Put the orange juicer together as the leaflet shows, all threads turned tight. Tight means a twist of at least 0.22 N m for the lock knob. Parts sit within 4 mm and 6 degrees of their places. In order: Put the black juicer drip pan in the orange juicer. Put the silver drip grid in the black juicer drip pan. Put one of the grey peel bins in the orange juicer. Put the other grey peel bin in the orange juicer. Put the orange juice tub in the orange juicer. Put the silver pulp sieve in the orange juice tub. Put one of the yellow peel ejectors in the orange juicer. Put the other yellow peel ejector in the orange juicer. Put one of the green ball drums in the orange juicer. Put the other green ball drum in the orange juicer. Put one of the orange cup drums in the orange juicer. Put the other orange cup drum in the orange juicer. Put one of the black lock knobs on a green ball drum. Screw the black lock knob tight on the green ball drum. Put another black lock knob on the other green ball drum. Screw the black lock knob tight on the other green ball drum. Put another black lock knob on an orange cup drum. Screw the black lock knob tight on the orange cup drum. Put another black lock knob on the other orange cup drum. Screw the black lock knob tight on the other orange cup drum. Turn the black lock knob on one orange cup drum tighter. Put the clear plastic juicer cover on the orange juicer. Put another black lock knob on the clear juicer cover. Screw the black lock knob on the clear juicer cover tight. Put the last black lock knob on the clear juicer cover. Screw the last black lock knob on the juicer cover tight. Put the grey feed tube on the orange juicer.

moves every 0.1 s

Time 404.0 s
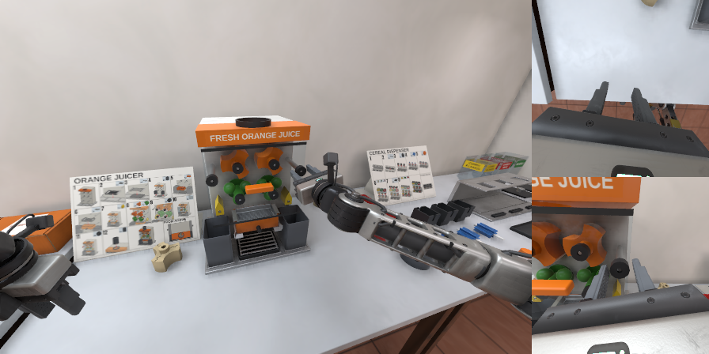C524 R527550374475501597591467524041e603561286 L409587296499599515599500510042e371532227

R500500500512499454500
R500500500508500471500
R500500500
hold
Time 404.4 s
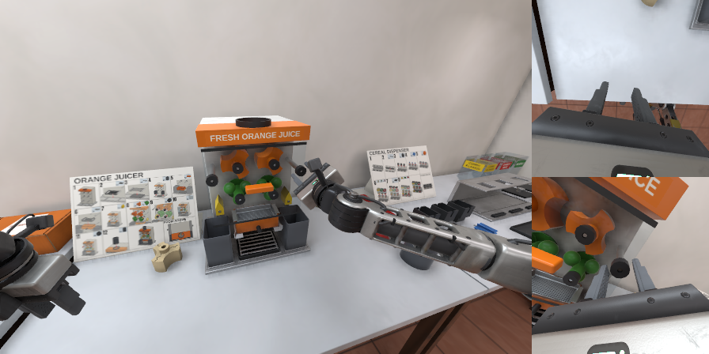C524 R527550374475500597574436520041e604555287 L409587296499599515599500510042e371532227

hold
R500500500499500500460
R500500500500500500460
R500500500500500500470
hold
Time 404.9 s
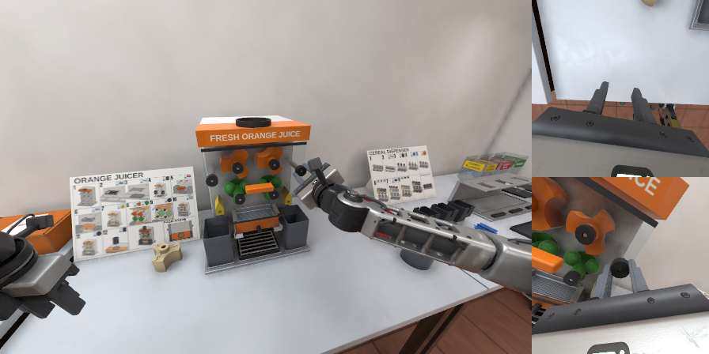C524 R527550374475501597574436520028e604555287 L409587296499599515599500510042e371532227

R500500500497500513500
R500500500491500534500
R499499500487500549500
R499499500486500553500e490530494
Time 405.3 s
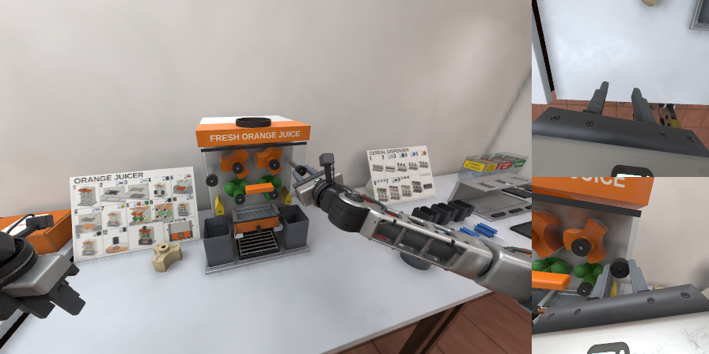C524 R527550374474501597593475525028e603561286 L409587296499599515599500510042e371532227

R500499500486500554500
R500499500486501554500
R500499500486501554500
R500499500486501554500
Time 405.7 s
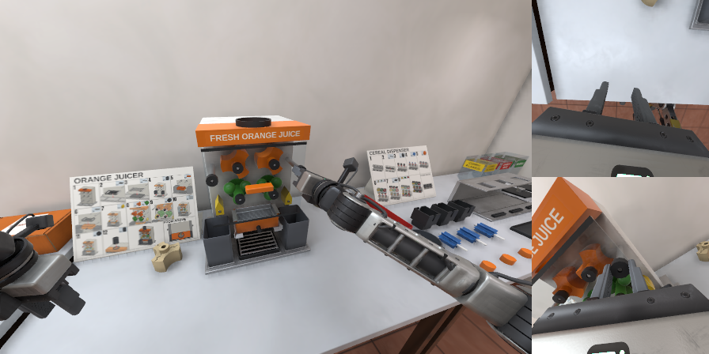C524 R526550374474501596581555522028e597574283 L409587296499599515599500510042e371532227

R500499500486501554500
R500500500486501553500
R500500500486501553500
R501500501485501554500
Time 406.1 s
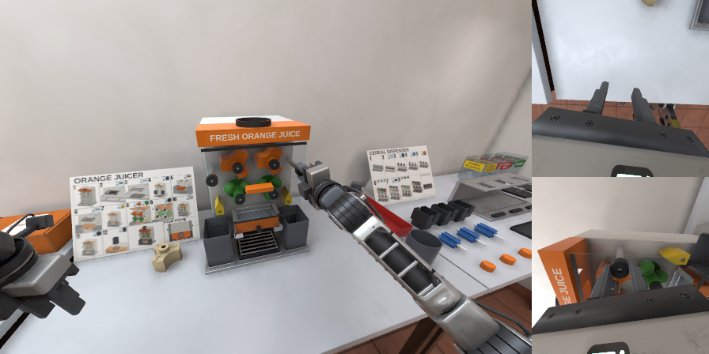C524 R526550374473500596516599504028e586587279 L409587296499599515599500510042e371532227

R501500501485501554500e456529488
R501501501485501553500
R501501501485501553500
R501501501485501553500
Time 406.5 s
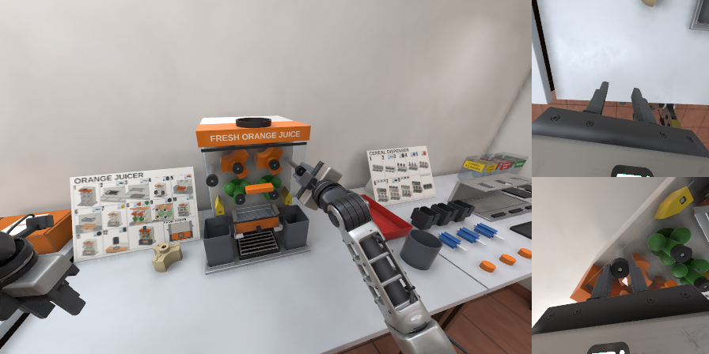C524 R527550374473500596440578484028e567598274 L409587296499599515599500510042e371532227

R500501501485501553500
R500501501485501553500
R500501501488501541500
R500501501493500520500
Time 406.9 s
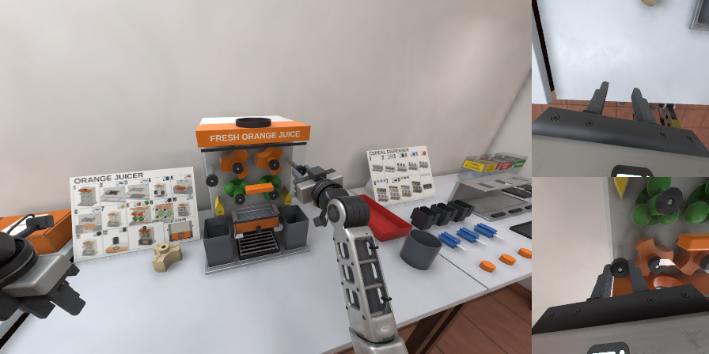C524 R527550374474500597404514474028e547601270 L409587296499599515599500510042e371532227

hold
R500501500499500500500
hold
hold
R500501500499500499513
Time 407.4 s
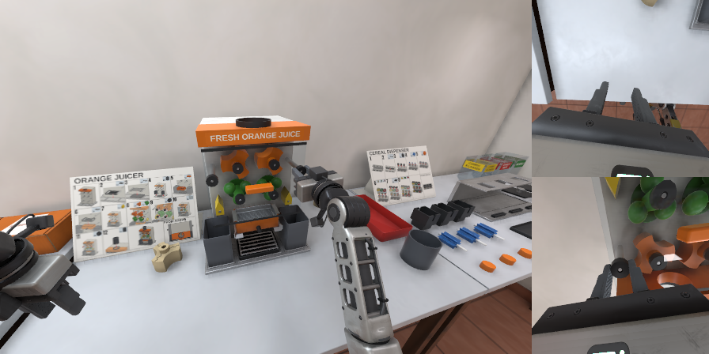C524 R527550374474500597404508474028e545601270 L409587296499599515599500510042e371532227

hold
hold
hold
R499499500503500488500
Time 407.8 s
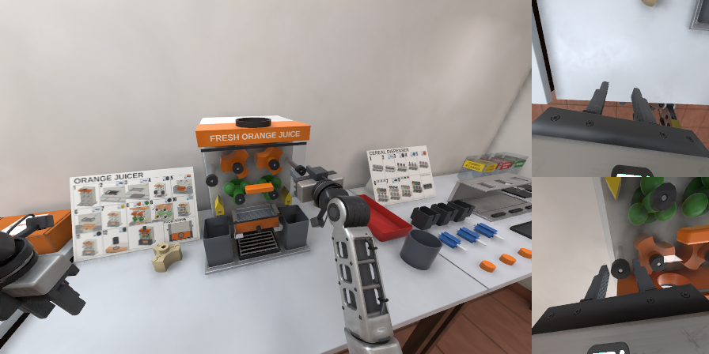C524 R527550374474501597404508474041e545600270 L409587296499599515599500510042e371532227

R499500500508500468500
R500500500512500454500e543498509
R500500500514500450500
R500500500514499449500
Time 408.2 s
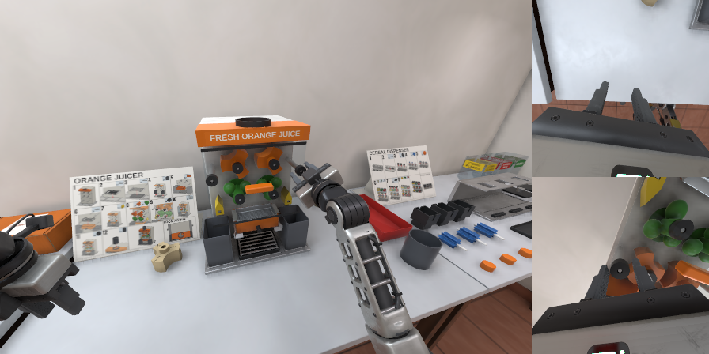C524 R527550374475500597426564480041e561599273 L409587296499599515599500510042e371532227

R500501500513499449500
R501500500513500450500
R500500500513500450500
R500500500510500461500
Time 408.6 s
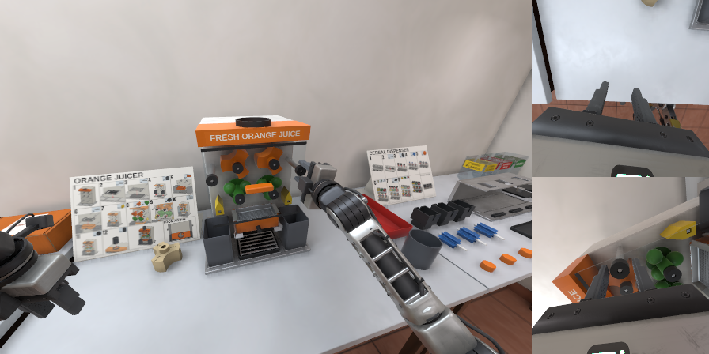C524 R527550374475501597482598495041e581591278 L409587296499599515599500510042e371532227

R500500500505500481500
hold
R500500500
hold
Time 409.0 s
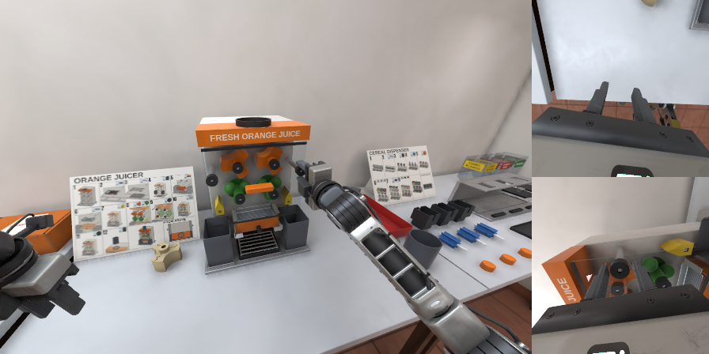C524 R527550374475501597509600502041e585588279 L409587296499599515599500510042e371532227

R500500500500500500460
R500500500500500500460
R500500500500500500464
hold
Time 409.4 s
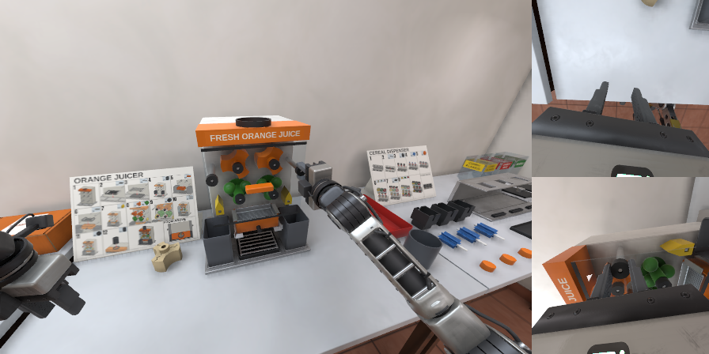C524 R527550374475500597509600502029e585588279 L409587296499599515599500510042e371532227

R500501500497500512500e489508496
R500501500491500532500
R500501500487500547500
R500500500486500552500
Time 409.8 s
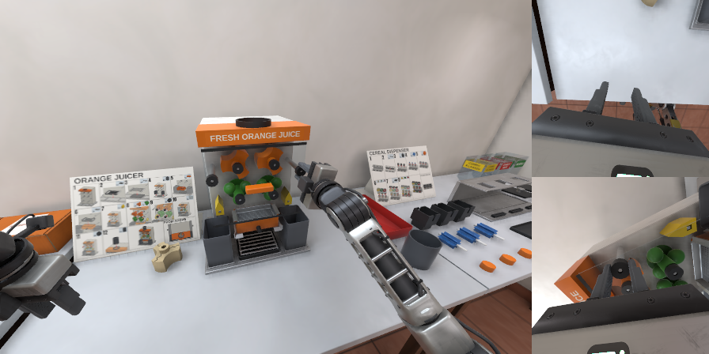C524 R527550374475501597478597494028e575594276 L409587296499599515599500510042e371532227

R500501500489500541500
R500501500495500520500
hold
R500501500500500502500
hold
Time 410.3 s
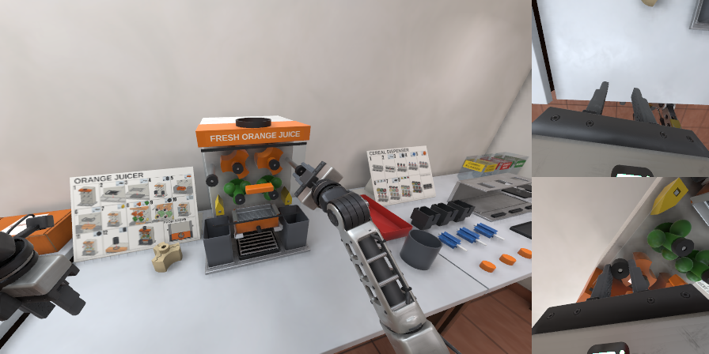C524 R527550374474501597438577483028e567598274 L409587296499599515599500510042e371532227

R500501500500500502540
R500501500500500502540
R500500500500500501540
R500499500500500500540
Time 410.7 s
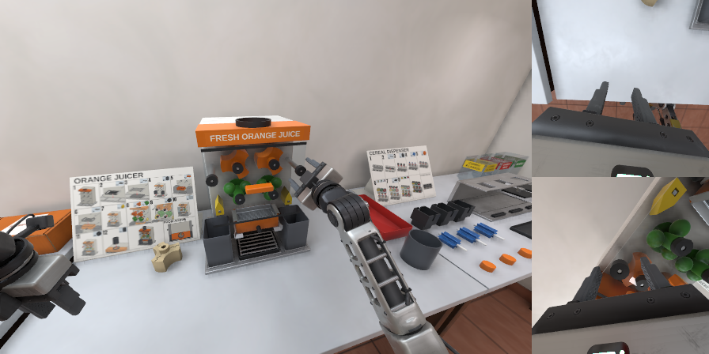C524 R527550374474501597437576483077e567598274 L409587296499599515599500510042e371532227

R500499500500500500533
hold
R502499493
R505499481e502508488
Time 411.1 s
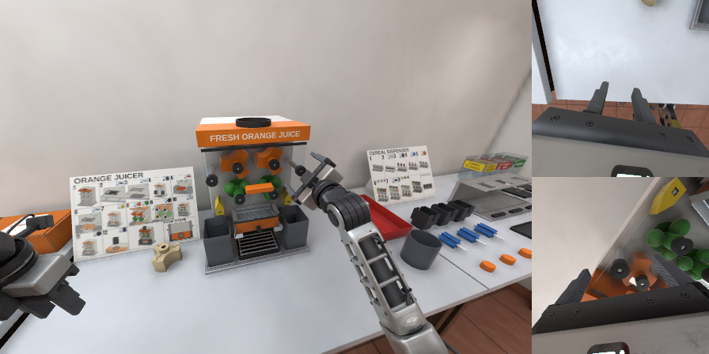C524 R527550373474501597437576483110e567598273 L409587296499599515599500510042e371532227

R515503475500501495500
R527510477499502487500
R539515484499503479500
R546519493498503474500
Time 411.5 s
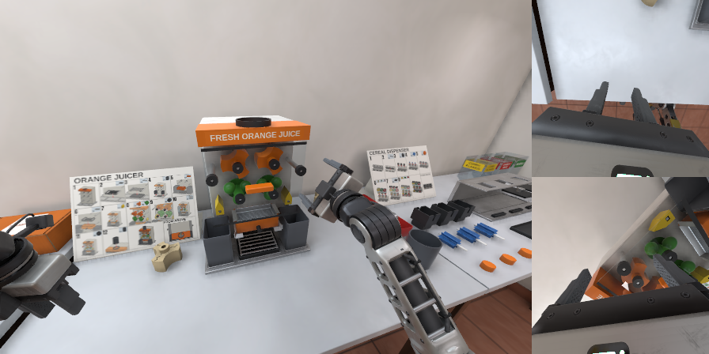C524 R538553363477506597451586484110e579599266 L409587296499599515599500510042e371532227

R550521499497503470500
R551521501497503469500
R551520500497502469500
R551521500496501470500e545468480
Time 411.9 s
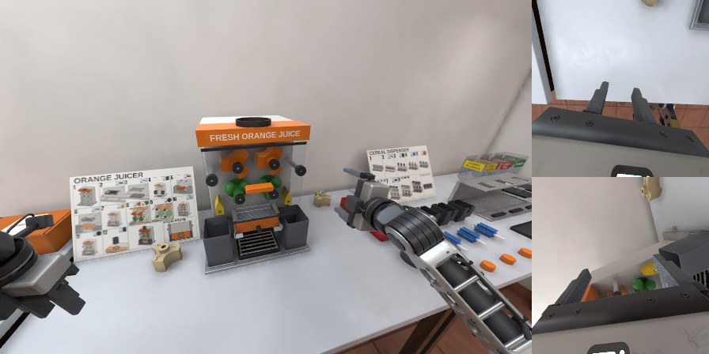C524 R557561363485517598487597481110e603588259 L409587296499599515599500510042e371532227

R551521500495500470500e540465480
R551521500494500469500
R552520499494500469500
R551520499493499470500
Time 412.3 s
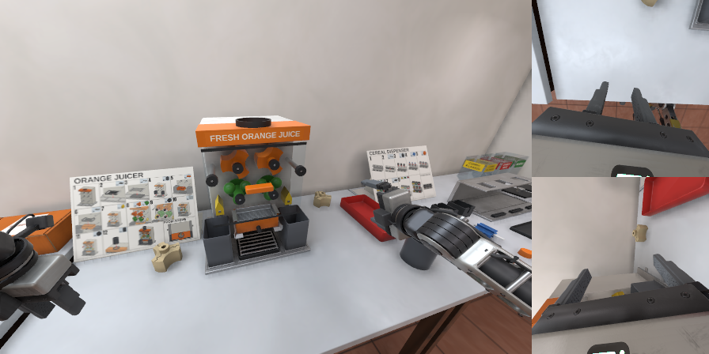C524 R579570363496528596532591475110e619572251 L409587296499599515599500510042e371532227

R551520499493498470500
R551521499492498470500
R551520499492497470500
R552519499491497470500
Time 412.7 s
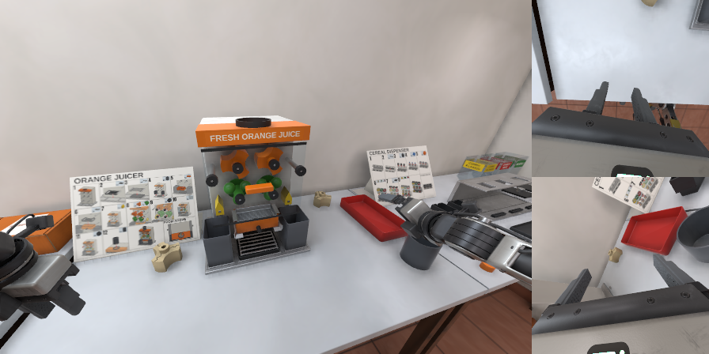C524 R603579363509538592573560468110e627554247 L409587296499599515599500510042e371532227

R552520498490497471500
R551519498489496471500
R548521498489496473500
R543523499490496476500
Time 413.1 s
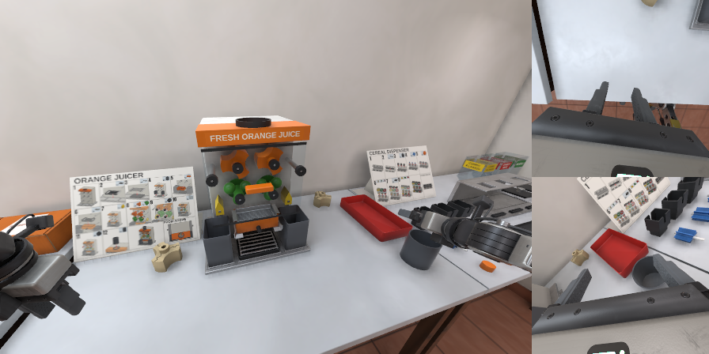C524 R625588362522545586592519466110e629546247 L409587296499599515599500510042e371532227

R531525499493497482500
R516525500496498490500
R505519500
R501510500
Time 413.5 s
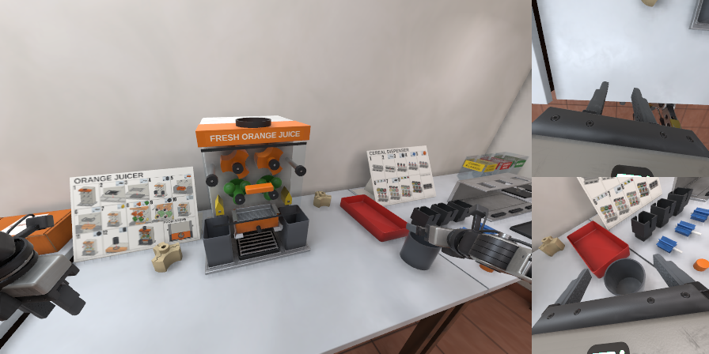C524 R634598362527547584595500469110e628551248 L409587296499599515599500510042e371532227

hold
hold
hold
R501510503
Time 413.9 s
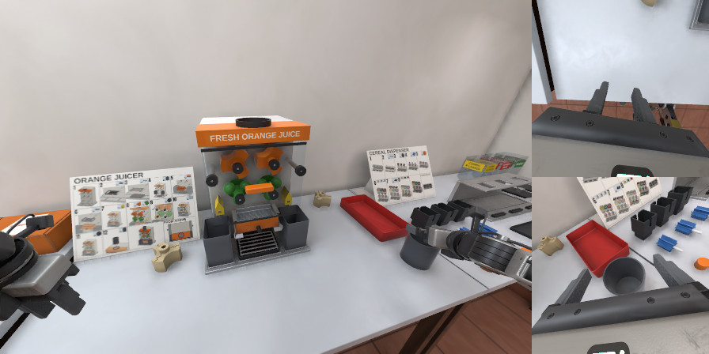C524 R634598362527547584595500469110e628552248 L409587296499599515599500510042e371532227

R502520506
R501524508
R501521508
R501520507
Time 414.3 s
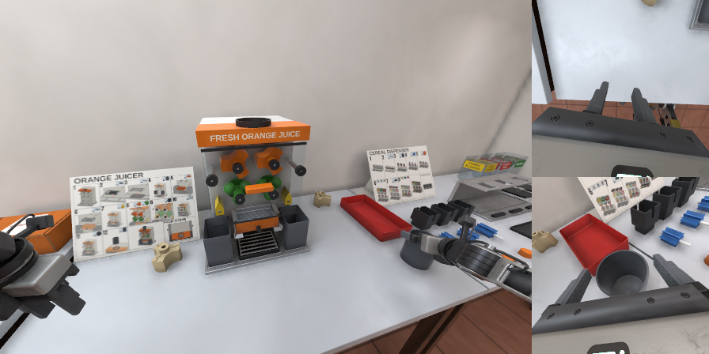C524 R635609365527547584595501469110e625561250 L409587296499599515599500510042e371532227

R502518506
R502517506
R502516505
R501510503
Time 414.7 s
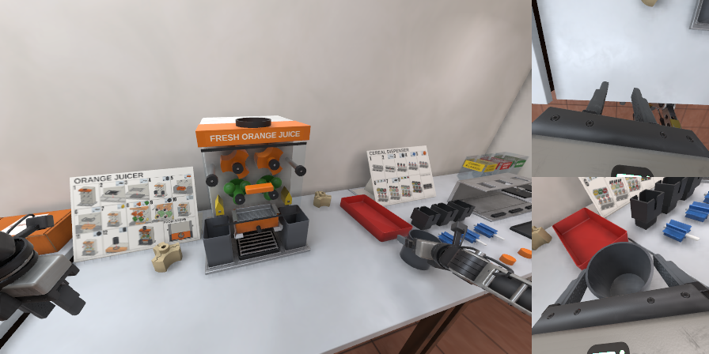C524 R636615368527547584595501469110e621567253 L409587296499599515599500510042e371532227

hold
hold
hold
R500500500500500500473
hold
